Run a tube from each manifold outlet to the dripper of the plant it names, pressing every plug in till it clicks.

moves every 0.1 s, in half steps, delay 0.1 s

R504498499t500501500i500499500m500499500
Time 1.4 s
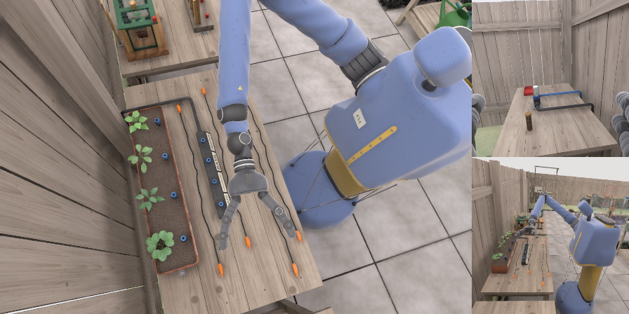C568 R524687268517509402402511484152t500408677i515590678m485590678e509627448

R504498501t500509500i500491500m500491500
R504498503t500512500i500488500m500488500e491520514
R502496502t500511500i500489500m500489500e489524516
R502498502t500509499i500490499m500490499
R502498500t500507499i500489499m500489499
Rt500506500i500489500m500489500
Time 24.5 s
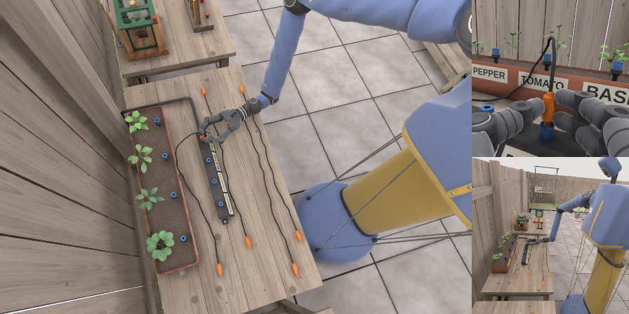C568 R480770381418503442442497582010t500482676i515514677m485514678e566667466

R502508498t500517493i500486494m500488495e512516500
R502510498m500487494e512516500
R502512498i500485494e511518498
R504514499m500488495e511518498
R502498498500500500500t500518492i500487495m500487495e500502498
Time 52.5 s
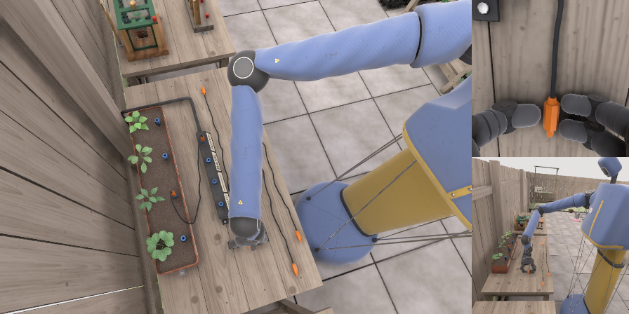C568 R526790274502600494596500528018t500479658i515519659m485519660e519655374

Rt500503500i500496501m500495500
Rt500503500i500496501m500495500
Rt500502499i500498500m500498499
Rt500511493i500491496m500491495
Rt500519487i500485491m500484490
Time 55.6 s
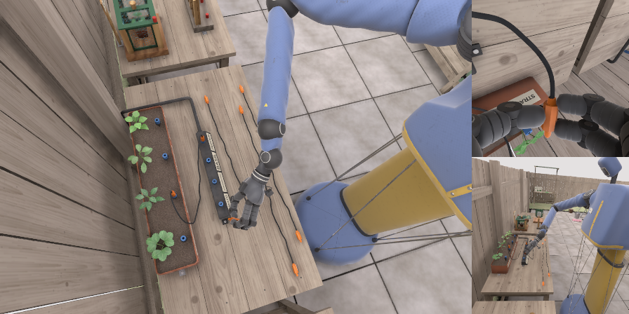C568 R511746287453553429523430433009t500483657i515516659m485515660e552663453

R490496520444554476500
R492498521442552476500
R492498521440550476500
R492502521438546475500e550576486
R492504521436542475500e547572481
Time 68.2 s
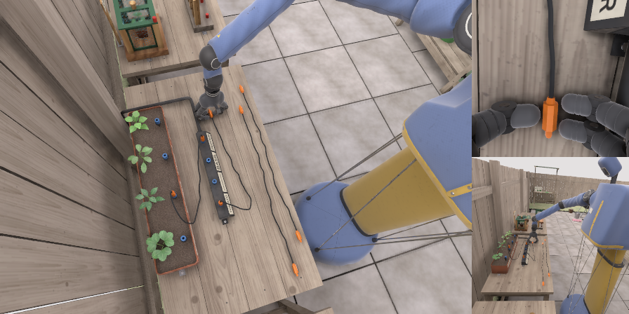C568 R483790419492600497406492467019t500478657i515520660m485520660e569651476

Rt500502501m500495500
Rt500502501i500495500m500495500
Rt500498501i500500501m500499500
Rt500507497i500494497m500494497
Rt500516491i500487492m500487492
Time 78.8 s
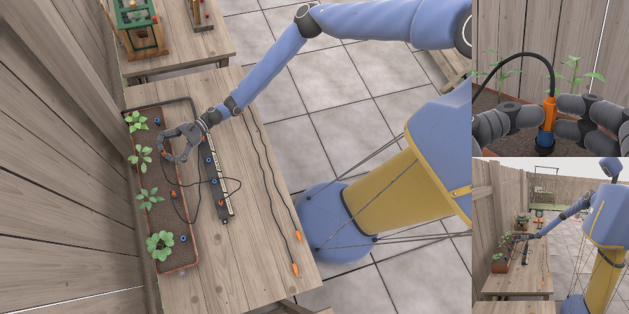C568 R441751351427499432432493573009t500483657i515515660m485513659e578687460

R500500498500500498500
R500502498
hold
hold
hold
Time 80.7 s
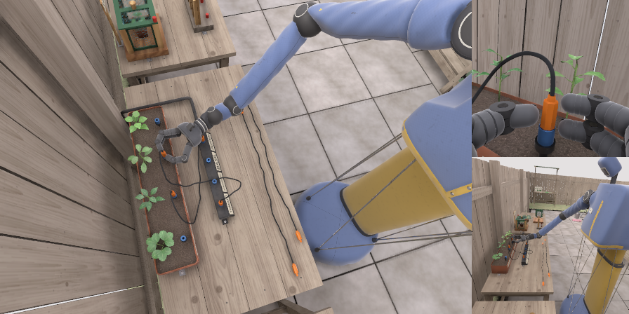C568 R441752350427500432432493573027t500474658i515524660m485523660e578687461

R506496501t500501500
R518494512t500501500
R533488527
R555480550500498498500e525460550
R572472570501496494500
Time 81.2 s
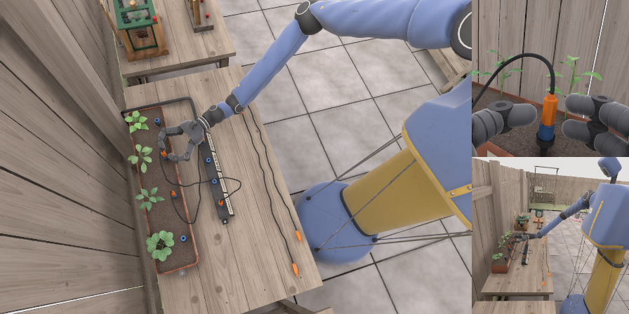C568 R446750354427500432432493573027t500474658i515524660m485524660e582682468

R579468575507490487500e541420582
R576468570512484482500e542406584
R568468567519478477500e527386577
R565472564528470473500e513368568
R561474563537466471500e503360556
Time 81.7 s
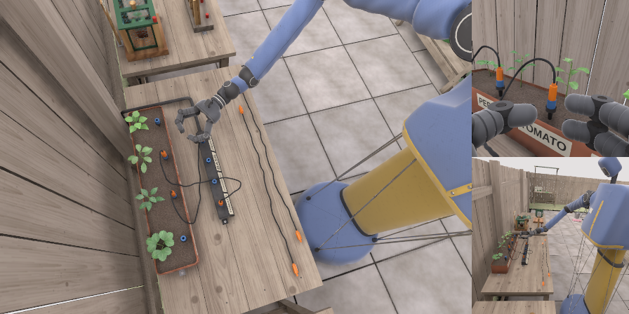C568 R465744373437518425423497564027t500474658i515524660m485524660e590654489

R565478564545462468500e495354544
R569482565553460470500e484360527
R567488564558460475500
R563494562559460481500
R565504562560460486500
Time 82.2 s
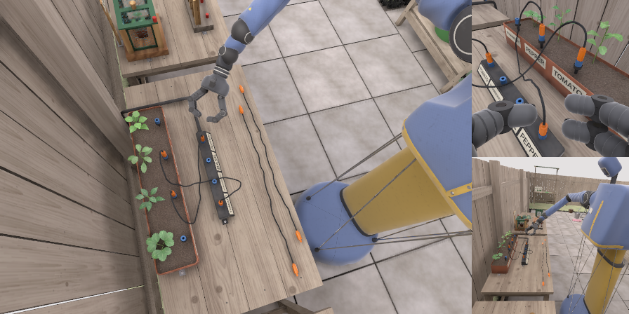C568 R482742389471563428406496535027t500474658i515524660m485524660e588621496

R569510563564460488500
R572520566565460493500
R573528564564458497500
R575540564562458496500
R575552564558460497500
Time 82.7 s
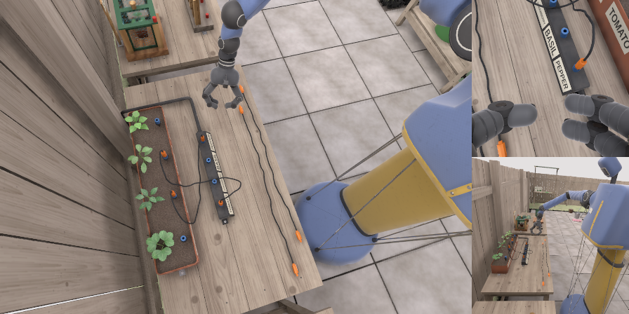C568 R501749407493594466400492498027t500474658i515524660m485524660e585622494

R573570564549466498500
R570584559540472496500
R559596551527482497500
R545600538515490499500
R530584524
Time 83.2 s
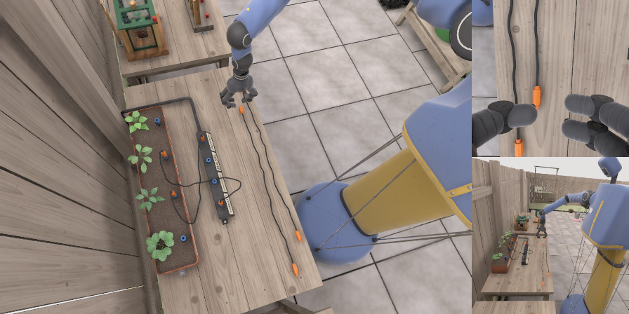C568 R517770423500600498404499472027t500474658i515524660m485524660e585634492

R514560509
R505530503
R504510499
hold
hold
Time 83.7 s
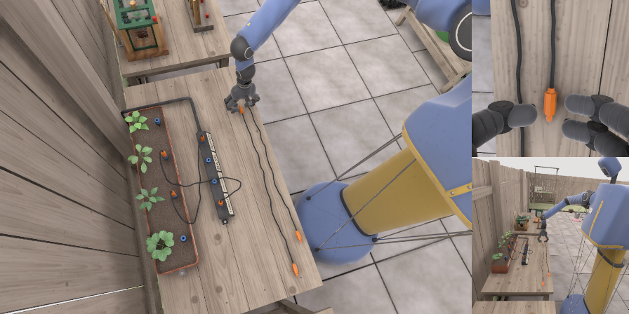C568 R520782426500600500404500471027t500474658i515524660m485524660e585639491

R502508498506502501500
R502522498509502504500
R502530498507502504500
R502530498504500501500
R504524499
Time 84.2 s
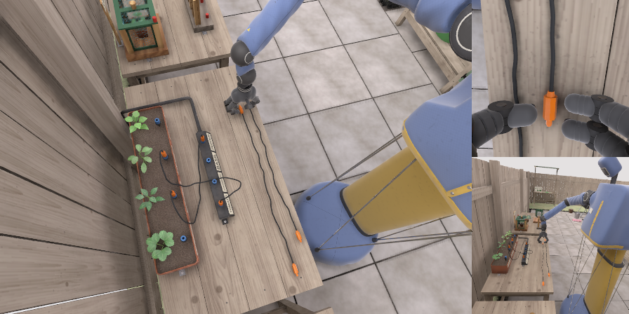C568 R520787426499600504404500473027t500474658i515524660m485524660e585645489

R502516500
R502508498
hold
hold
Rt500505500i500496501m500495500
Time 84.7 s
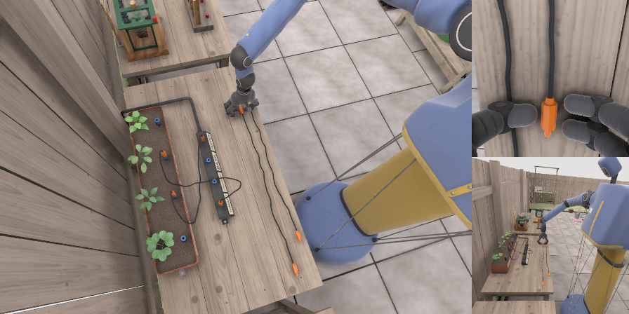C568 R520790426499600505404500472027t500474658i515523659m485524660e585647488

hold
hold
Rt500503500i500496501m500495500
Rt500503500i500496501m500495500
Rt500503500i500496501
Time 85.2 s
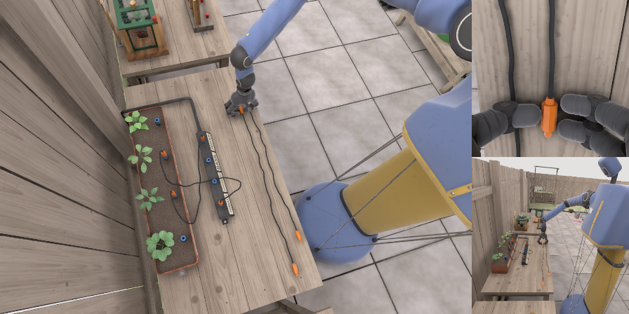C568 R520790426499600505404500472016t500479658i515519659m485518660e585647488

Rt500500501i500496501m500499500
Rt500498500i500496501m500501500
Rt500508496i500494498m500493497
Rt500517490i500488493m500485492
Rt500524485i500483490m500480489
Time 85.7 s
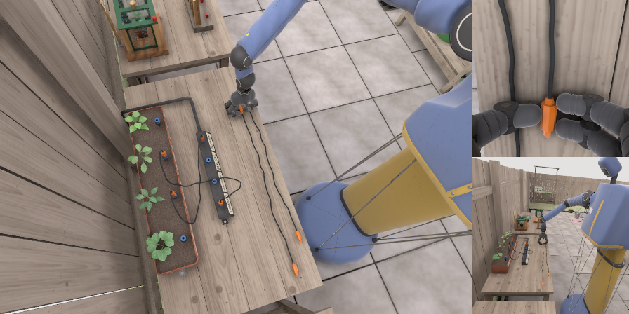C568 R519790426499600505404500472012t500481658i515515659m485515660e585647488

Rt500523485i500482490m500480489
Rt500522486
hold
Rt500522486
hold
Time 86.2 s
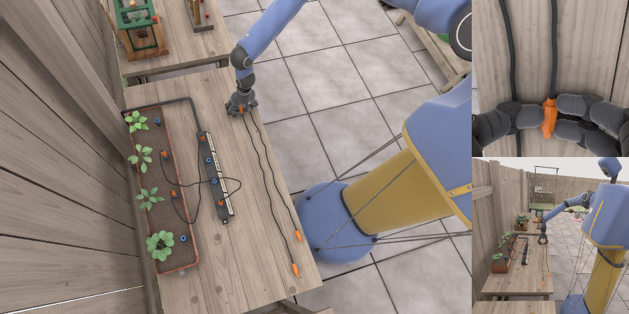C568 R520790426499600505404500472009t500483657i515515658m485514659e585647488

hold
R502480498
R501458496
R491426486500500502500t500521487i500483491m500481490
R482404476497502504500t500518489i500485493m500484492
R471394460489504514500t500517490i500486493m500485492
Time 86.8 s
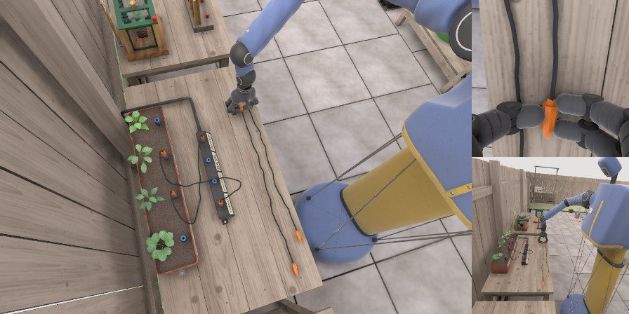C568 R518780424498600504404499472009t500483658i515515659m485514660e584639490

R466400446481508525500t500519488i500484492m500483491
R465414440474514536500t500521486i500482490m500481489
R466428436467520540500t500522485m500480488
R472444437463522540500
R476454438461522539500
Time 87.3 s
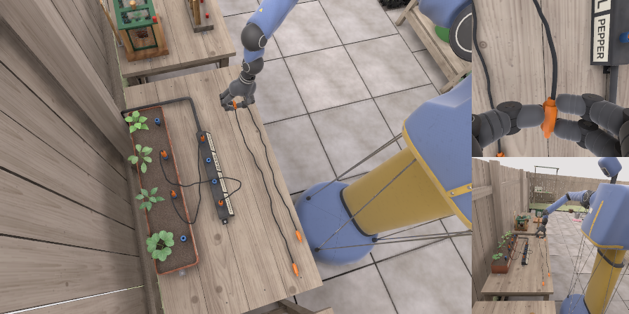C568 R508758409471595487406469487009t500483658i515515659m485514660e588616496

R478464438460522539500
R479468441456524536500
R481472441454524536500
R482476435452522537500
R482480427446522536500
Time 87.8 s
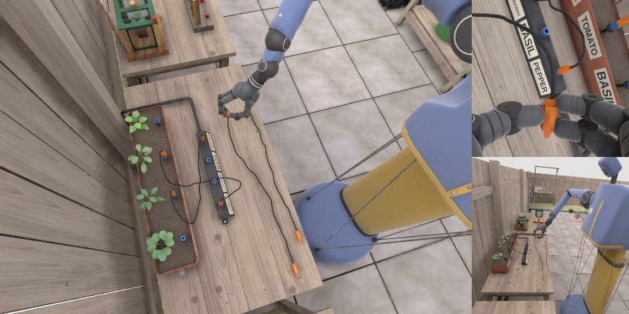C568 R501749393439572466421443522009t500483658i515515659m485514660e589615497

R481484423442522535500
R484488419438522532500e518656479
R486494420440518527500e513658466
R487498414442514523500e513658456
R489506412445512518500
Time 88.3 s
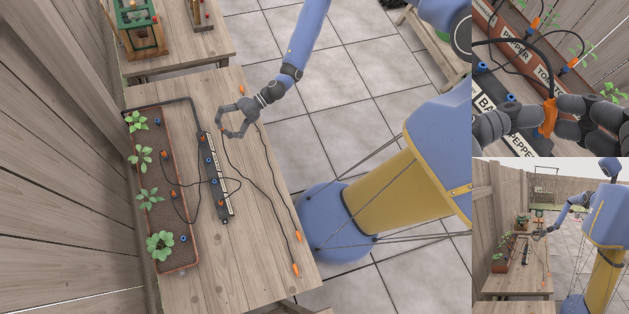C568 R496745372419532452442448563009t500483658i515515659m485514660e593651491

R489512402445510509500
R491522394447508501500
R492534388453506492500
R496548389460504486500e508616420
R497564405472502486500e503598423
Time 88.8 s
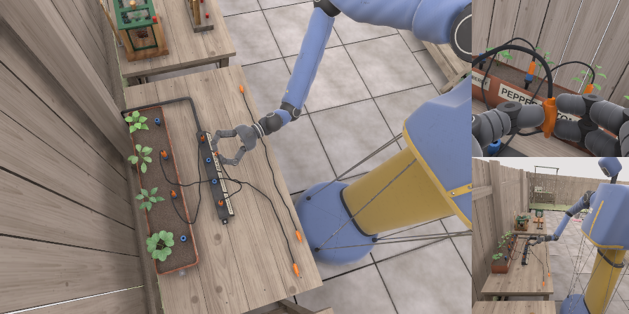C568 R492751345414508449449482584009t500483658i515515659m485514660e598688472

R496572428484502491500e506580432
R496564458
R498544481498500500500
R501522496
Rt500519488i500484491m500483490
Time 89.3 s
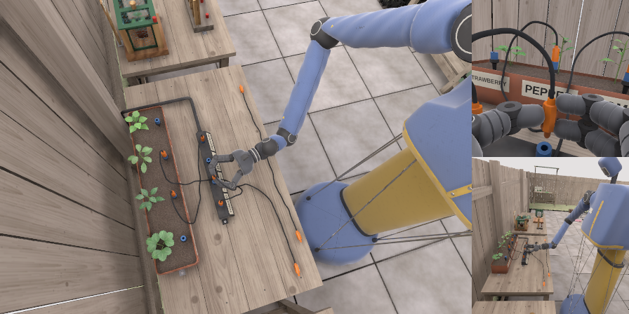C568 R490766331414507449449494586009t500483658i515515659m485514660e599702460

Rt500516490i500487493m500485492
R502496498t500516491m500486493
Rm500485492
hold
hold
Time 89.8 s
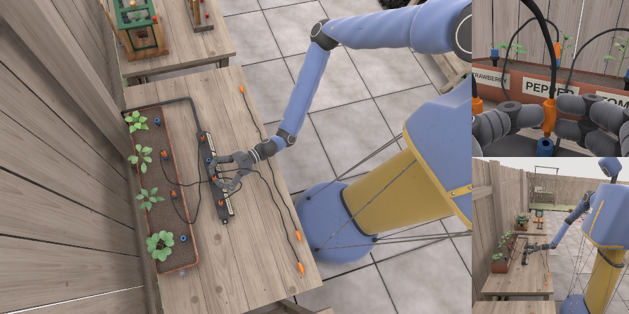C568 R490766331414507449449494586009t500483658i515515659m485514660e599702460

hold
hold
hold
hold
hold
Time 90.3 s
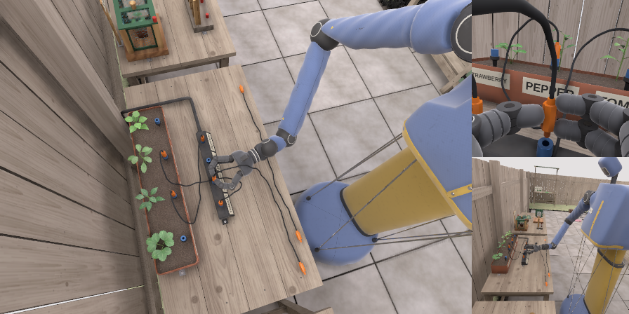C568 R490766331414507449449494586009t500483658i515515659m485514660e599702460

hold
hold
R502500498
R502502498
R502502498
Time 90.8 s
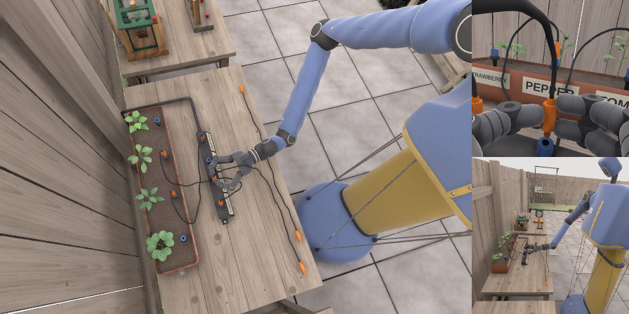C568 R490767331414507449449494586009t500483658i515515659m485514660e599703460

R502504500498500500500
R502506500
R502508498
R502508498
R502508500
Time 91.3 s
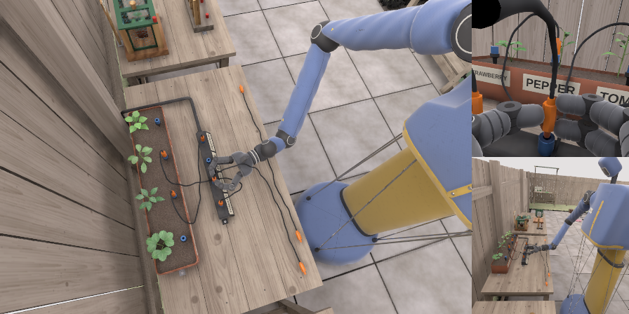C568 R490769331414507449449495586009t500483658i515515659m485514660e600704459

R504510501t500518490i500486493m500484492
R504512499t500520487i500484491m500482490
R502514498t500522486i500482490m500480489
R502514498t500523485i500481490m500479488
R504518499
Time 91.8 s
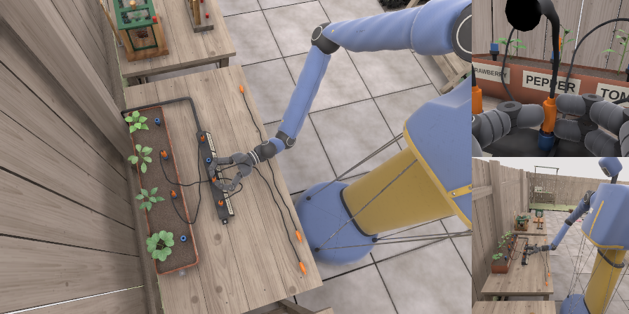C568 R490771331414506449449495586009t500483658i515515659m485514660e600705458

R504520499
R504524499
R504522499
R504526499e498506491
R504532499
